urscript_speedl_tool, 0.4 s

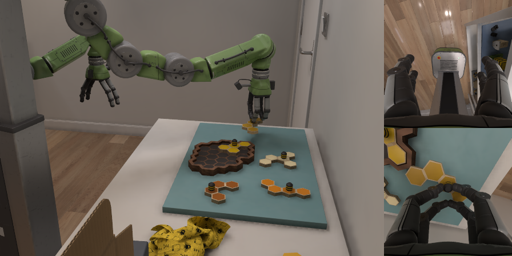R 239 486 1326, 0 100 1, -15 -1 99, 12, tips 19 -13 146, 18 14 146, -18 5 143, -18 -5 143. L -374 482 1514, 0 100 0, 91 0 -41, 126, tips 18 74 147, 18 -74 147, -18 -74 147, -18 74 147. Base. Camera 579, 0 37 93, 100 0 0

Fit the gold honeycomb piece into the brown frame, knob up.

speedl(in_tool([0.211, -0.128, -0.009, 0.00, 0.00, -0.47]), a=5) # right
rq_move(255) # right
set_thumb([0.000, -0.008, 0.004]) # right
set_index([0.000, 0.015, 0.008]) # right
set_middle([0.000, 0.013, 0.008]) # right
set_ring([0.000, -0.013, 0.008]) # right
speedl(in_tool([-0.001, 0.000, 0.000, 0.00, 0.00, 0.00]), a=5) # left
rq_move(0) # left
set_thumb([0.000, 0.000, 0.000]) # left
set_index([0.000, 0.000, 0.000]) # left
set_middle([0.000, 0.000, 0.000]) # left
set_ring([0.000, 0.000, 0.000]) # left
set_base([0.000, 0.000, 0.000])
